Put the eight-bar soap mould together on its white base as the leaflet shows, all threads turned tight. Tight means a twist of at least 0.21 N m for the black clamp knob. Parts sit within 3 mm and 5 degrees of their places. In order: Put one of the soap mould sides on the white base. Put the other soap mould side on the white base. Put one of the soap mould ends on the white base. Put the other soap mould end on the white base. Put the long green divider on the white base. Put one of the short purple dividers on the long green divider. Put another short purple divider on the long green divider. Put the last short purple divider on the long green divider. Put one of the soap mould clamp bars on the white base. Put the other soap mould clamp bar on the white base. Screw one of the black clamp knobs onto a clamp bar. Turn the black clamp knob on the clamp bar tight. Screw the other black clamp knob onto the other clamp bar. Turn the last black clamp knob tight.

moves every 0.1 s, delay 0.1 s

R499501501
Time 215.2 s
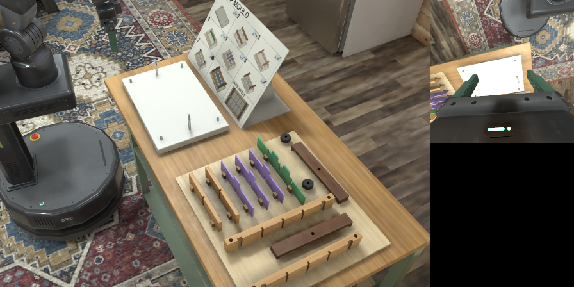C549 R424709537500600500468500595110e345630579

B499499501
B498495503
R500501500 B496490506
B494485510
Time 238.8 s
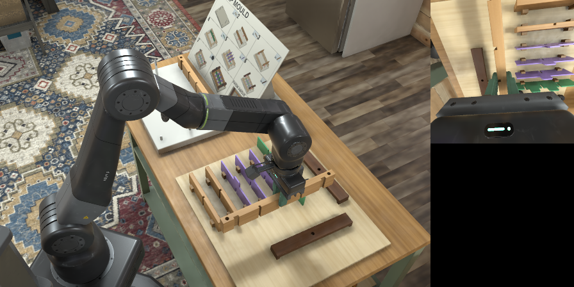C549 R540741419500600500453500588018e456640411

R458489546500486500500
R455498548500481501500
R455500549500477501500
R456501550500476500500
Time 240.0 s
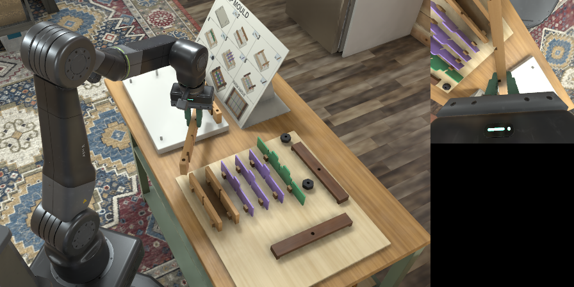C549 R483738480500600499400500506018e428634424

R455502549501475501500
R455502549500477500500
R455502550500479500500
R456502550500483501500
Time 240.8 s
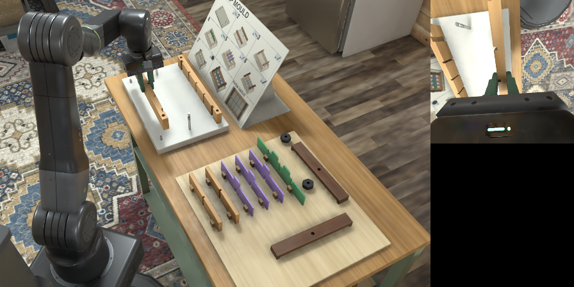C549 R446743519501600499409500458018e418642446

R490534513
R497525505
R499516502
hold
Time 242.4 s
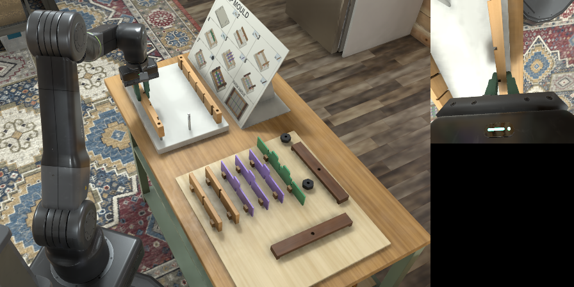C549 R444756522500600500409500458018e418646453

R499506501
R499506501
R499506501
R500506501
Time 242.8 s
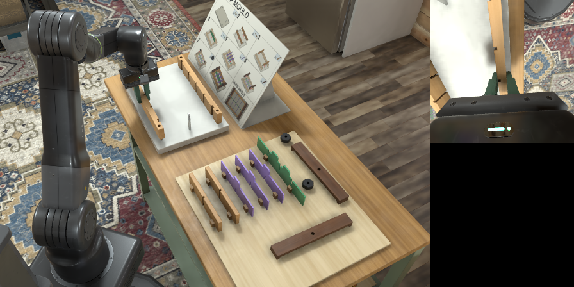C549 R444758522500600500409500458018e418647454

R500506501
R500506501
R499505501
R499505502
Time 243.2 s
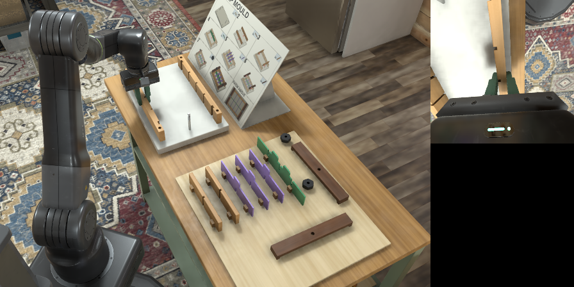C549 R444760522500600500409500458018e419648455

R499506502
R500507502
R500505501
hold
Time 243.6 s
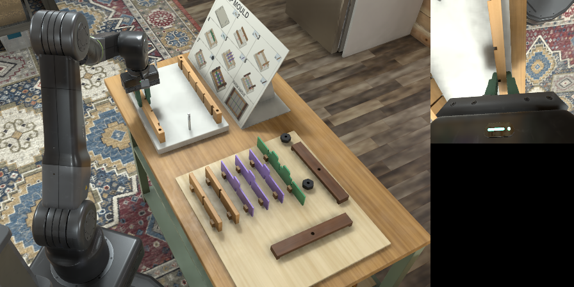C549 R444762522500600500409500458018e419648457

hold
R499503501500500500514
hold
hold
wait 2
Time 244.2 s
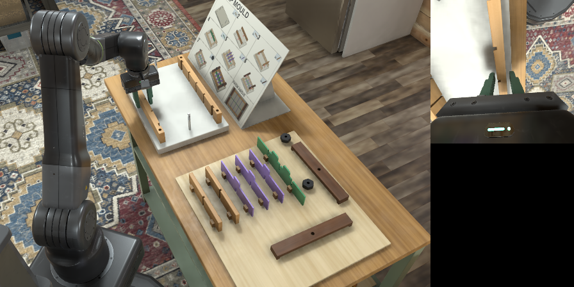C549 R444763522500600500409500458032e419648457

hold
R500494501
R500483501
R502470496
R507459487
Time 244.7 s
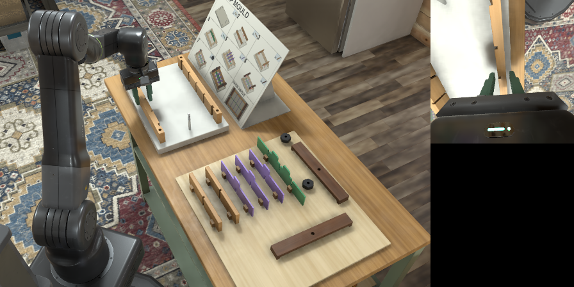C549 R445755521500600500409500458032e419645452

R516461472
R525475456
R530489446
R531497443499499500500
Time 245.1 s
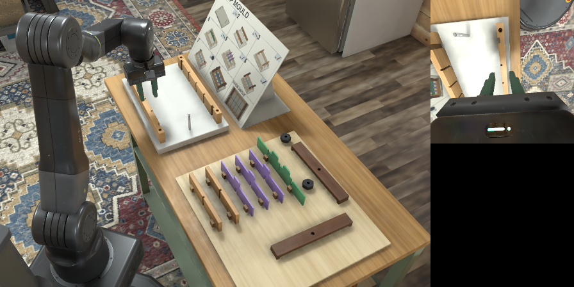C549 R454742504500600501409500458032e421637435

R532501442
R532502442
R532502442499499499500
R532502442
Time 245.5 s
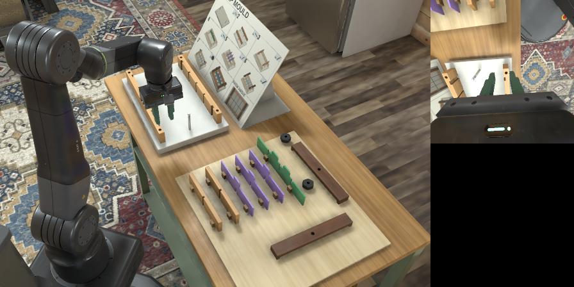C549 R469742478500600500410500456032e422633419

R532502442
R532502442499499500500
R532502442
R533502442
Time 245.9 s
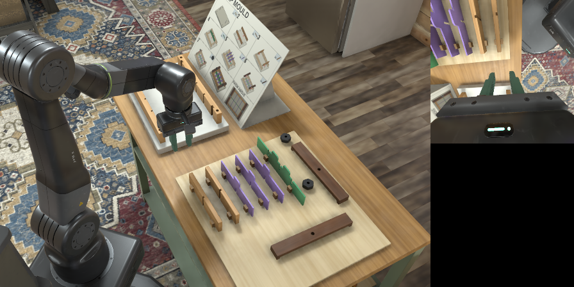C549 R483742452499600500411499455032e422631409

R532506443
R530514446499499499500
R524523456
R516529472
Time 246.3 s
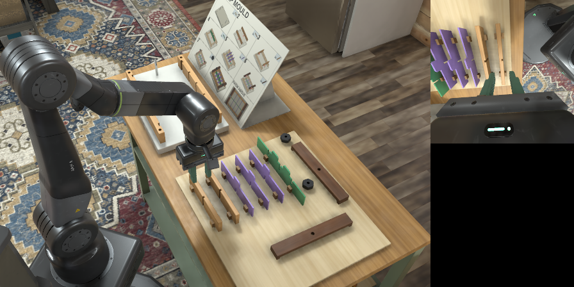C549 R495747429499600500411500455032e427631406

R508528487
R503521496
R501512500
hold
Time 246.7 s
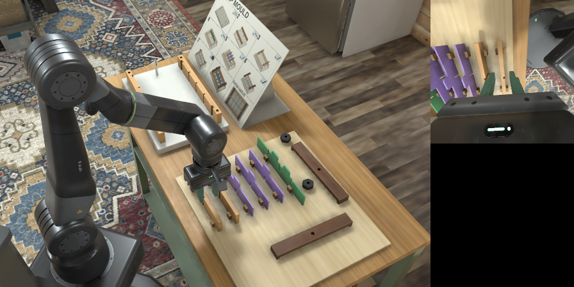C549 R497756425500600500411500454032e434633409

hold
hold
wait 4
R499509501
R499516501
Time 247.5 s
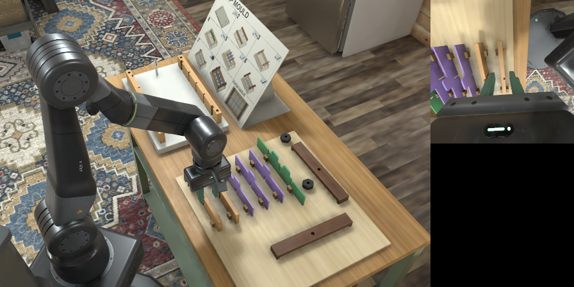C549 R497757425500600500411500454032e434633410

R500521501
R500522501
R499519501
R499512501
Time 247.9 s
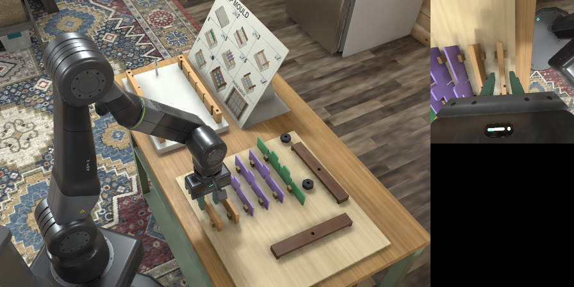C549 R497766425500600500411500454032e441635414

R499506502
R499502502
hold
R499501501500500500468
hold
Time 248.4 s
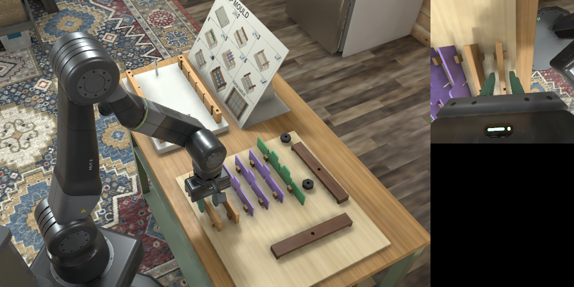C549 R497767425500600500411500454032e442635414

hold
hold
hold
hold
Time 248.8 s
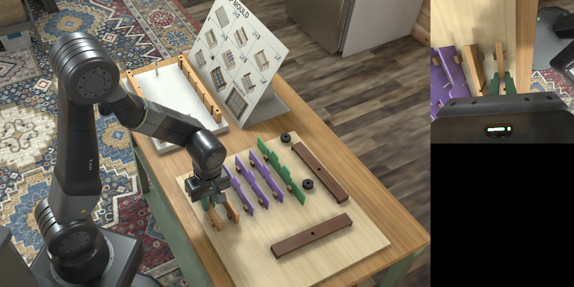C549 R497767425500600500411500454011e442635414

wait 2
R500490502
R499477502
R499461503500501499500
R498452507500503500500
R493451521500510500500
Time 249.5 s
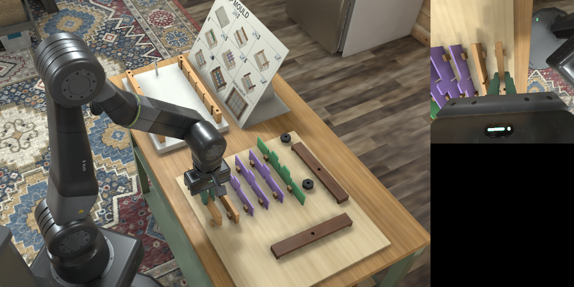C549 R497754425501600500410501456011e430632407

R489458536500519500500
R485473549500530501500
R483488557500539501500
R482498561500543501500
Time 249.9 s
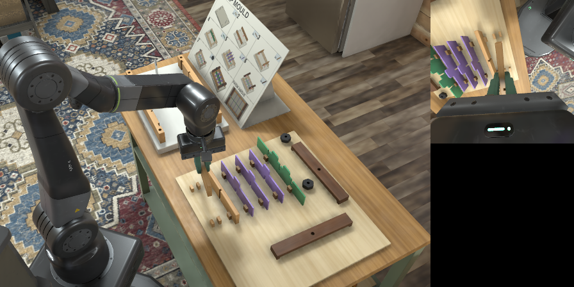C549 R492738441501600500401501489011e423631407

R481501561501544501500
R482502561501545500500
R482502562501545500500
R482503562501543500500
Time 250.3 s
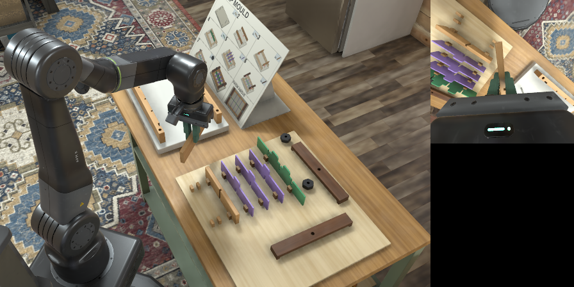C549 R485737467501600499415501552011e426633418

R482504562501540501500
R482508560501531501500
R484513555500521500500
R488520540500511500500
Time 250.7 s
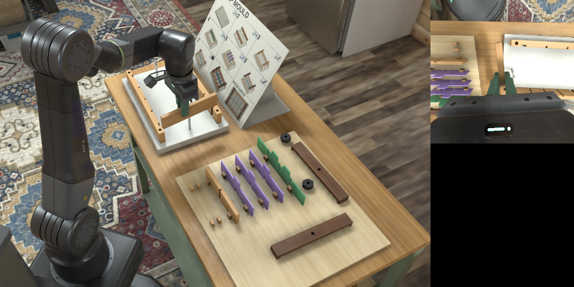C549 R477739493500600500452500588011e428637433

R493526524
R497523511
R499515504
hold
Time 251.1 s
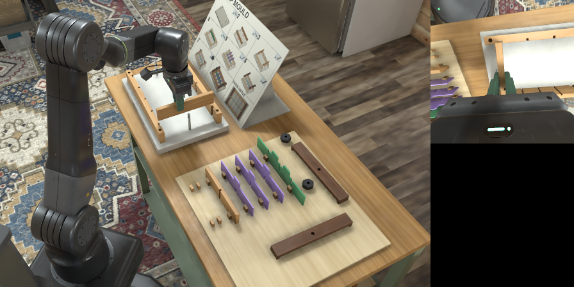C549 R475747501500600500458500591011e430640440

R500503501
hold
hold
R499502501
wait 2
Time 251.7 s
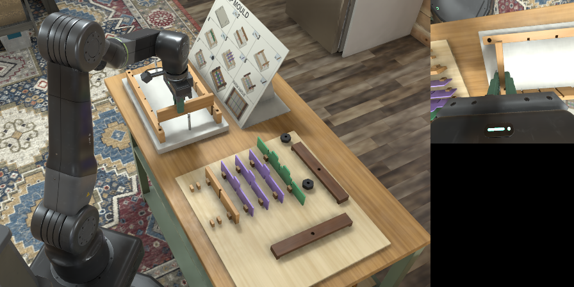C549 R475748501500600500458500591011e430641440

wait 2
R500503501
R500505501
R500507501
R499507502
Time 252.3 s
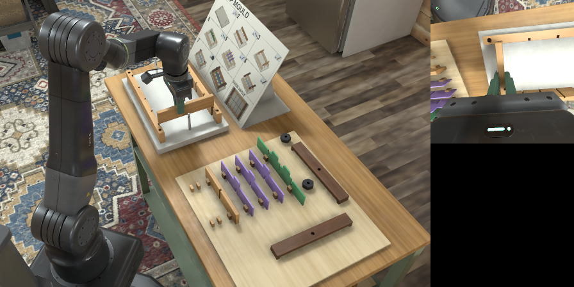C549 R475750501500600500458500591011e430641441

R499507502
R500507501
R500507501
R499507501
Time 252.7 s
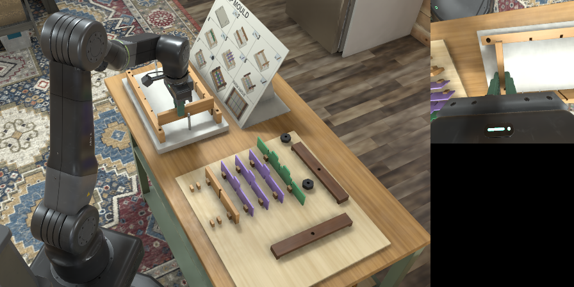C549 R475752501500600500458500591011e431641442

R499507501
R500506501
R500506501
R499507501
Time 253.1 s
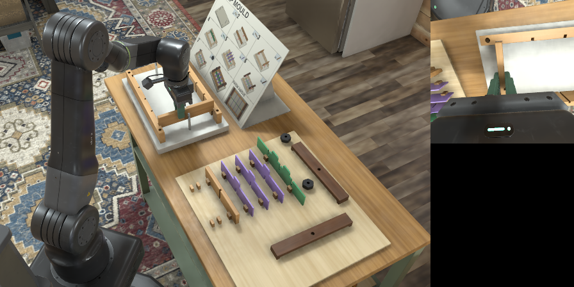C549 R475755501500600500458500591011e431642443

R499507501
R499507502
R500507502
R500507501
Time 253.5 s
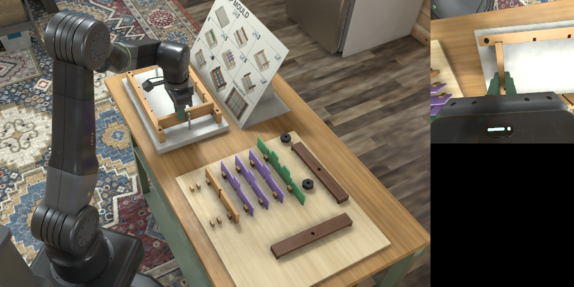C549 R475757501500600500458500591011e432643445

R499507501
R499506501
R500506501
R500507501
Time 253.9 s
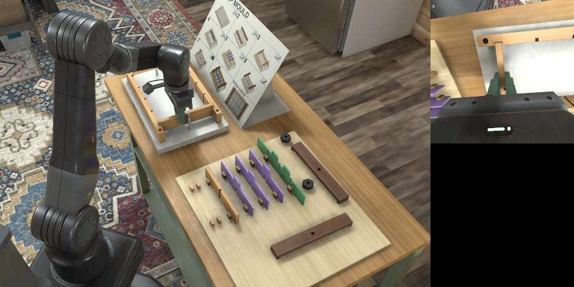C549 R475760501500600500458500591011e432644446

R499507502
R499507501
R499507501
R500506501
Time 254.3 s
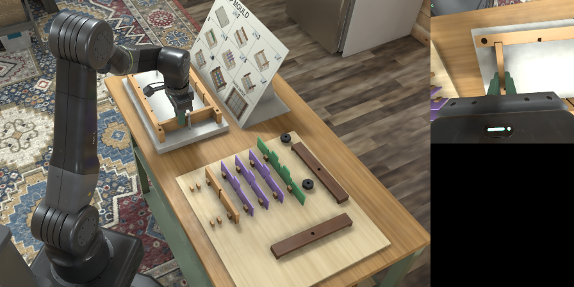C549 R475762501500600500458500591011e433645447

hold
hold
R499501501
hold
hold
hold
R500502501500500500513
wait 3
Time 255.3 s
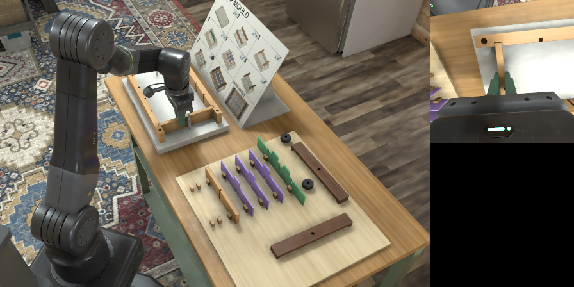C549 R475762501500600500458500591019e433645447

hold
R499501502
R499497502
R500487501
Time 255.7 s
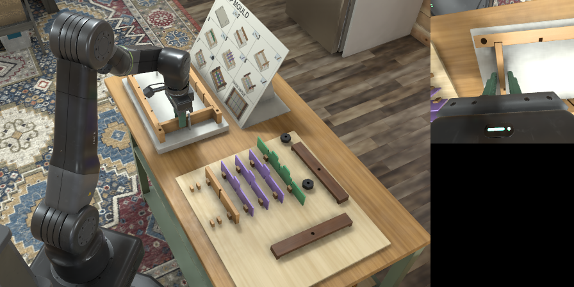C549 R475762501500600500458500591024e433644447

R501473498500500500508
R503460493500501500500
R509458482500507500500
R517472464500521500500
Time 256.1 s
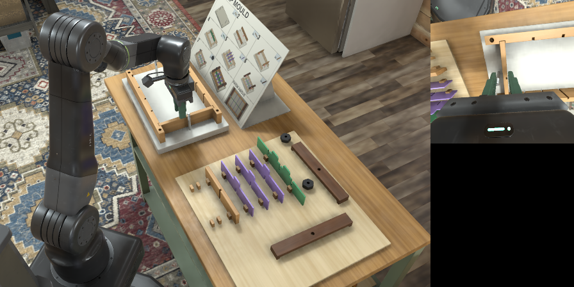C549 R477746497500600501462500592032e430639436

R523488452499533500500
R524497452499541500500
R522500454499545500500
R521502455499547500500
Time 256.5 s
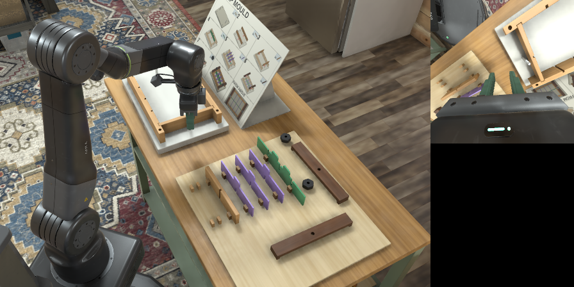C549 R487742476500600500518500598032e430635424

R522502455500547500500
R522502455500547499500
R522505453499543499500
R523513451499535500500
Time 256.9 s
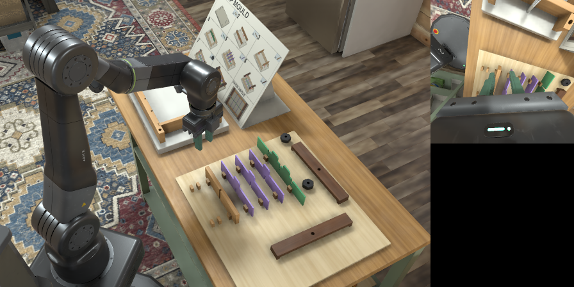C549 R497743455500600501577500564032e431633416

R522521455499524500500
R515528470499512499500
R507529485
R503522495
